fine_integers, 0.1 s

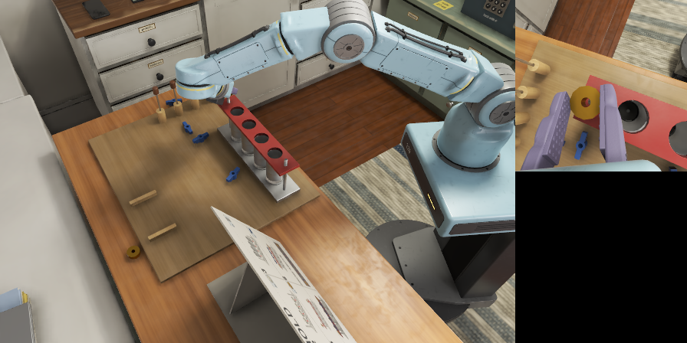R 655 -163 1025, -38 -62 -69, -85 53 0, 29. Camera 640 693 1703, -4 -64 -76, -100 7 -2
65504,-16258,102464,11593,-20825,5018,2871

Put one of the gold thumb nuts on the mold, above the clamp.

65521,-16257,101951,11455,-20697,4953,1974
